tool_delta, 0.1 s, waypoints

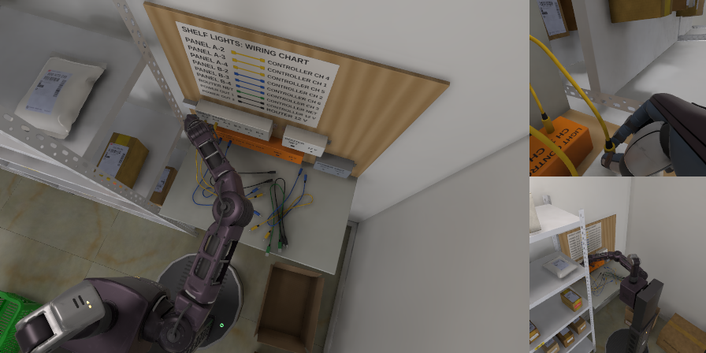R -220 908 514, 33 72 61, -94 21 26, 1, tips 13 29 104, 14 48 106, 6 38 53, -8 36 47, -18 35 43. Base. Camera 1977, 1 94 33, 100 -1 0

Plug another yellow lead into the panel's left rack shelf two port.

R491497509490500490499t501522491i504477489m500499501r500500500l501500501 B500500500
